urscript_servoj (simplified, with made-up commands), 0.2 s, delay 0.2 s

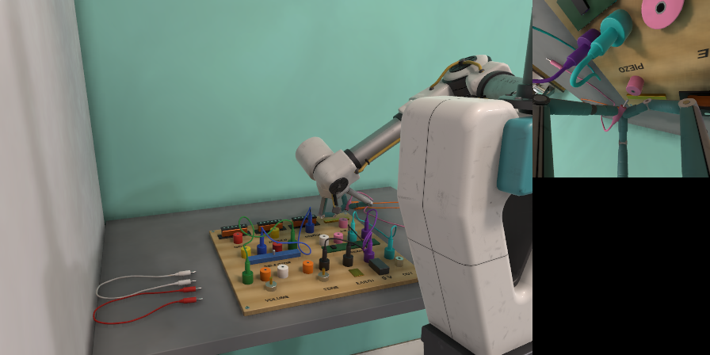R joints 99 30 -126 105 56 -93 54, 654 -277 45, 35 -63 -70, 87 49 -1, 5, tips 0 -12 165, 4 6 165, -5 6 165. Torso joints 334. Base. Camera -262 416 516, 86 -40 -31, -43 -90 -1
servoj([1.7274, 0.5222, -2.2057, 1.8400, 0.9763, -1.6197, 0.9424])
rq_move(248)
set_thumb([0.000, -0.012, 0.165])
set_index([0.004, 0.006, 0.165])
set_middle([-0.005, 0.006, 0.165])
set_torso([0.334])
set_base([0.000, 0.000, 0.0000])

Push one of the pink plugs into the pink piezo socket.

servoj([1.7183, 0.5215, -2.2082, 1.8353, 0.9683, -1.6121, 0.9457])
rq_move(255)
set_thumb([0.000, 0.001, 0.157])
set_index([-0.007, -0.004, 0.156])
set_middle([0.007, -0.004, 0.156])
